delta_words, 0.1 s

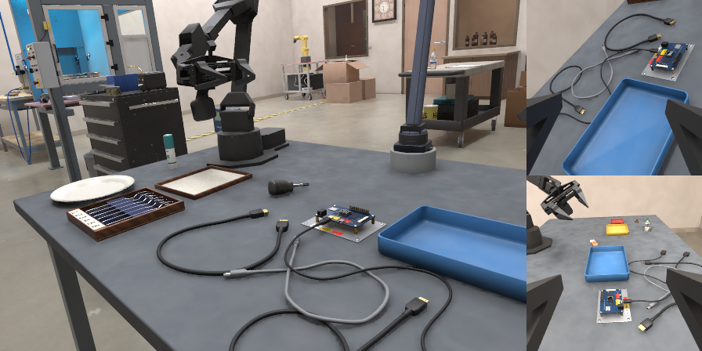R -53 39 782, 64 19 -74, -75 -3 -66, 66. L 343 95 503, -90 43 0, 21 43 88, 66. Camera 283, -3 29 96, 100 9 0

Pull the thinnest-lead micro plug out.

R right 4 down 7 near 26 tipaway 3 cw 6 tipright 1
